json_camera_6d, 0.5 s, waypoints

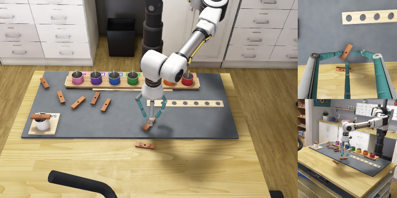R 8 79 1157, -4 69 72, 85 40 -34, 42, tips 0 -28 199, 24 14 199, -23 13 200. Base. Camera 1818, 3 -69 -72
{"arm": {"position": [0.008, 0.079, 1.157], "rotation": [0.522, -0.605, 0.601, 0.852, 0.399, -0.338], "gripper": 0.042, "thumb": [0.000, -0.028, 0.199], "index": [0.024, 0.014, 0.199], "middle": [-0.023, 0.013, 0.200]}, "base": [0.000, 0.000, 0.000]}

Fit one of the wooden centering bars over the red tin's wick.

{"arm": {"position": [0.006, 0.102, 1.182], "rotation": [0.514, -0.611, 0.602, 0.857, 0.390, -0.337], "gripper": 0.042, "thumb": [0.000, -0.028, 0.199], "index": [0.024, 0.013, 0.199], "middle": [-0.023, 0.014, 0.200]}, "base": [0.000, 0.000, 0.000]}
